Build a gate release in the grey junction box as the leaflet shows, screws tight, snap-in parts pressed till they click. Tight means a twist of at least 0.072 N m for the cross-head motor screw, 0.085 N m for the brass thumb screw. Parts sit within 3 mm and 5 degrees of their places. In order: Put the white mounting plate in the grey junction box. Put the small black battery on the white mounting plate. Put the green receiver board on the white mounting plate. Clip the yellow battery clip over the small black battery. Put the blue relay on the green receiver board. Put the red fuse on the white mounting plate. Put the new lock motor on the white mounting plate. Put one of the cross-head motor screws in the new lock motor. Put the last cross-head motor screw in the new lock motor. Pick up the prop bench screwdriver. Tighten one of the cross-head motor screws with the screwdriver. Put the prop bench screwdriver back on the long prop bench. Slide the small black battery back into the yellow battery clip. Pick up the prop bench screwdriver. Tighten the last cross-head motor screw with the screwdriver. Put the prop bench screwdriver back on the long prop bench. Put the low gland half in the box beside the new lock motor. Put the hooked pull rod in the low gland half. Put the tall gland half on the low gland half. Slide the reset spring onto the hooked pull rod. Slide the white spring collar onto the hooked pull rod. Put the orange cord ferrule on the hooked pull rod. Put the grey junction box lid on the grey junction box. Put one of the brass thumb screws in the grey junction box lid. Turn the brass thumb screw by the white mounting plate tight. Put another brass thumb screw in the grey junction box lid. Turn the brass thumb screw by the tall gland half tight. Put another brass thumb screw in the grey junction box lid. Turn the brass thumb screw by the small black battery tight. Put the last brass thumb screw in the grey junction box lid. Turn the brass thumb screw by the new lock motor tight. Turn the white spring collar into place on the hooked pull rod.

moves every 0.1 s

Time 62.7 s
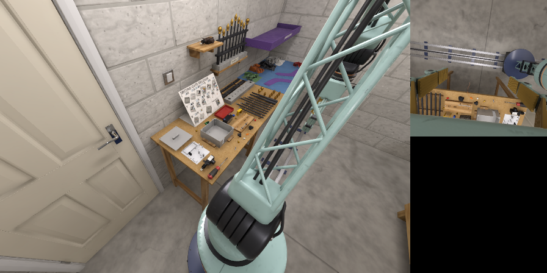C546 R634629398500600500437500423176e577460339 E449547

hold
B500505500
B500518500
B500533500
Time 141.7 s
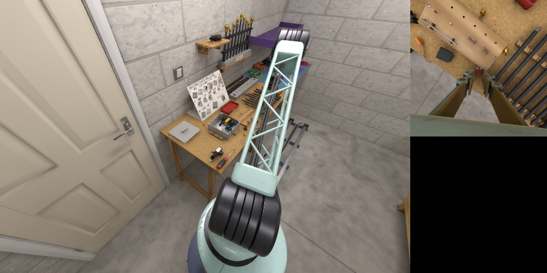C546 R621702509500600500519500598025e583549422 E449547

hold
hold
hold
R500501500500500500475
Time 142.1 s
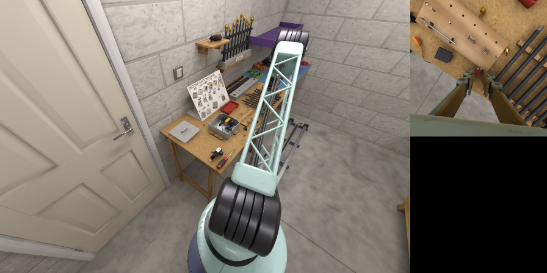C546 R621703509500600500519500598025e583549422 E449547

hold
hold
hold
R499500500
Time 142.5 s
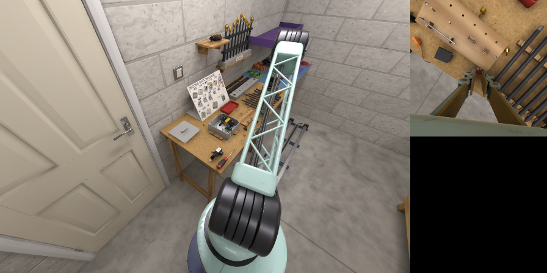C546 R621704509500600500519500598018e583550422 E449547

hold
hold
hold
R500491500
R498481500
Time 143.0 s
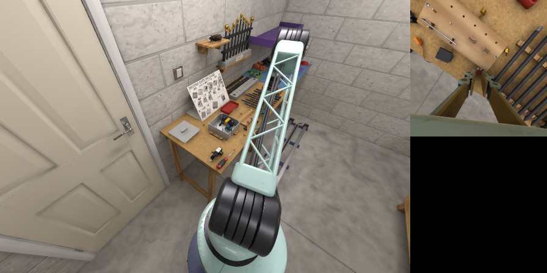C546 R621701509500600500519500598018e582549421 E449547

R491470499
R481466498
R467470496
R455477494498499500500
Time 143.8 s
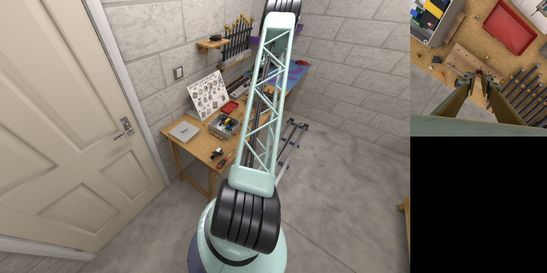C546 R587686505501600501518499598018e562525418 E449547

R448510493
R450516494
R456524495499499502500
R465529496
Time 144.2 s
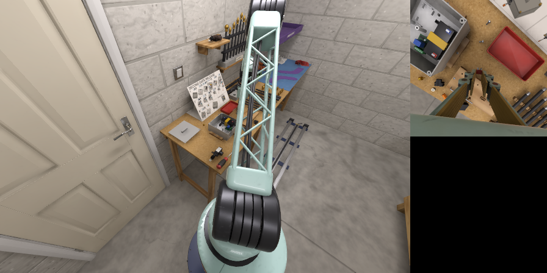C546 R568693503501600500517500599018e550525421 E449547

R479527497
R490520498
R497510500
hold
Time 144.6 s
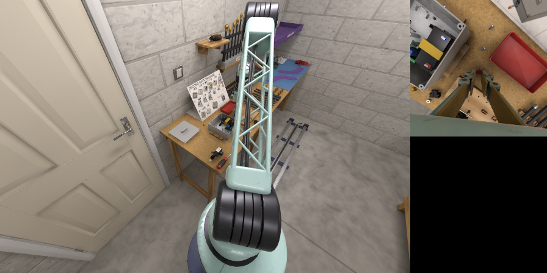C546 R562702502500600500517500599018e547530424 E449547

hold
hold
R500504499
R500507499501500499500
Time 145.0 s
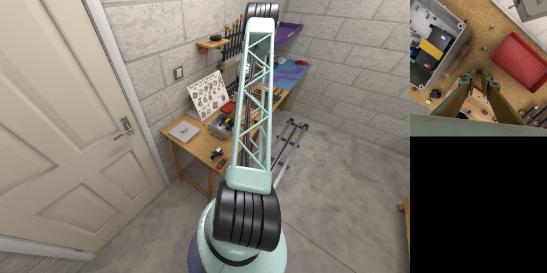C546 R562702502500600500517500599018e547530424 E449547

R500506500
hold
R500501500
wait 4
R501500500500500500513
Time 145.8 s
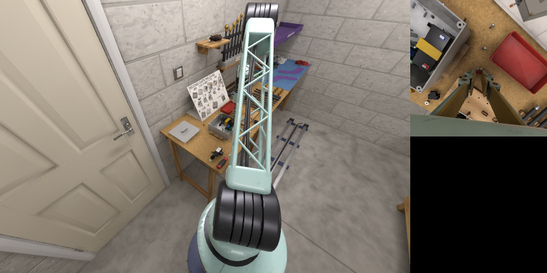C546 R562703502501600501517499599018e547530424 E449547

hold
hold
hold
R500499500
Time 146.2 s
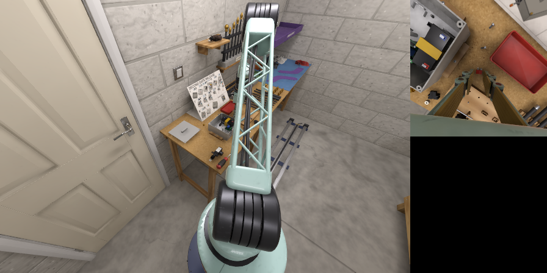C546 R562703502501600501517499599031e547530424 E449547

R500492500
R500485500500500502500
R500483499501500509500
R500487500503500517512
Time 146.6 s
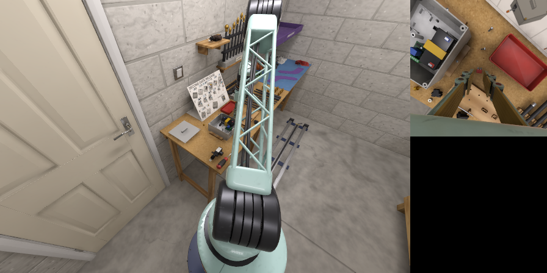C546 R562699502498600501517499599031e550527422 E449547

R501491500504500523500
R501494501504499527500
R502497501504499529500
R502498501505500531500
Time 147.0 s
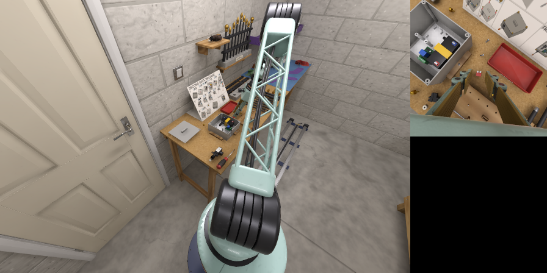C546 R562695502463593506516500599043e567531420 E449547

R502500501506500532500
R503502501506500533500
R502505500506501533500
R502506500506501532500
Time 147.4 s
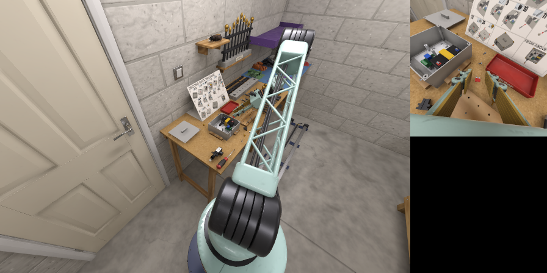C546 R562696502428569511516501599043e588551420 E449547

R502506500505501528500
R501506500504501522500
R500504499503501514500
hold
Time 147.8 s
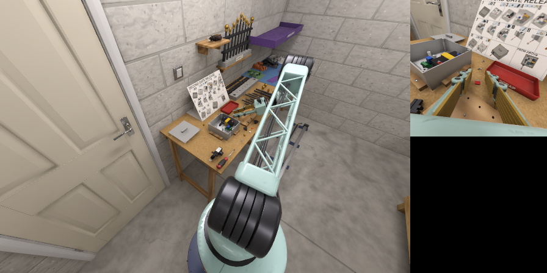C546 R563698502412545514516501599043e599573420 E449547

R500501500
hold
hold
hold
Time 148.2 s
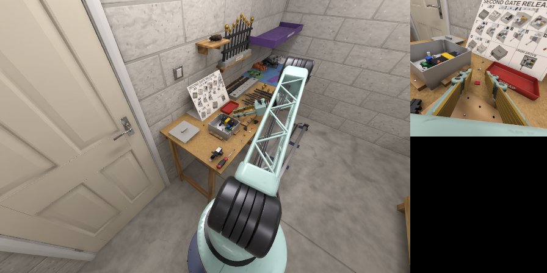C546 R563698502411543515516500599043e600575420 E449547

hold
R499500500
hold
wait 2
R500505500500500500482
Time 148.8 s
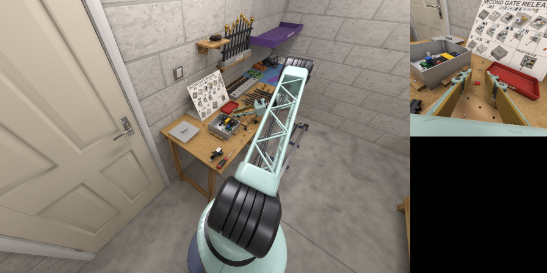C546 R563698502411543515516500599043e599574420 E449547

R500510500
R501513500
R501510500
R501506501501501500500
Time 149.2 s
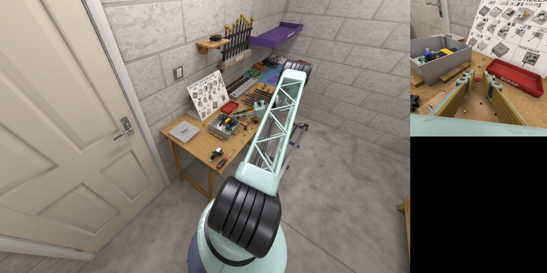C546 R563703502411542514516500599025e600579421 E449547

hold
hold
hold
hold
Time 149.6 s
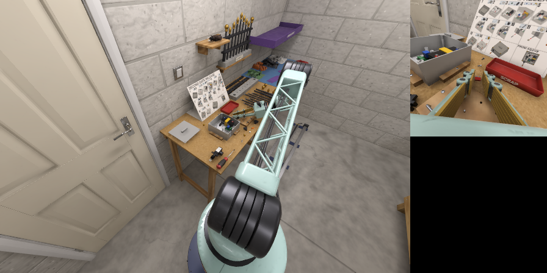C546 R563703502411542516517500599025e600579421 E449547

hold
R500500500500500500475
hold
hold
hold
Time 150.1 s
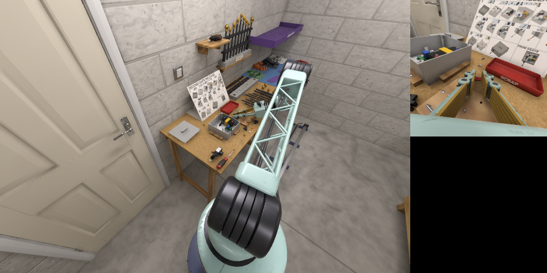C546 R563703502411542516517500599018e600579421 E449547

hold
hold
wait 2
R500492500499500499500
R501483500498501497500
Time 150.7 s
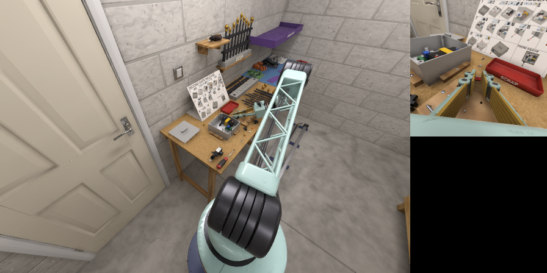C546 R563702502411542516517500598017e600578420 E449547

R504479500495502489500
R506481501492504483500
R508483503490504479500
R510485504490504477500
